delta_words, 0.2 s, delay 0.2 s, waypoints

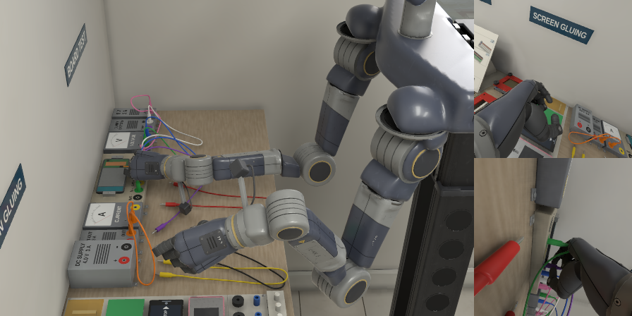R -254 954 1397, -29 44 85, -96 -12 -26, 0, tips 16 37 106, 19 57 109, 7 45 63, -10 43 56, -22 42 51. L -113 755 870, -52 59 62, 76 0 65, 14, tips 17 -27 106, 17 -68 108, 6 -44 74, -10 -40 66, -21 -39 60. Base. Camera 999, 0 55 84, 100 -1 0

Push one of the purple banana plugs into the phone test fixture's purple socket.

R right 2 down 23 away 1 tipaway 1 tipright 1t505522485i505477482m500499501r500500500l500500500 L left 2 down 1 tipaway 0 open 1t499500500i500500500m500500500r500500500l500500500 B500500500
